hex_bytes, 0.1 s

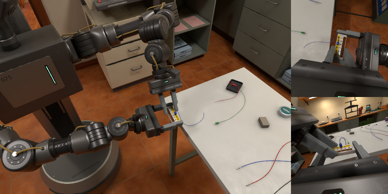R 62 588 467, 95 5 30, 30 -1 -95, 80. L 50 579 482, 18 80 -57, -95 0 -30, 30. Camera 672, -5 72 69, 100 7 0

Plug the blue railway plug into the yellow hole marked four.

8007FC7FC800800800217800800800800800800FD6
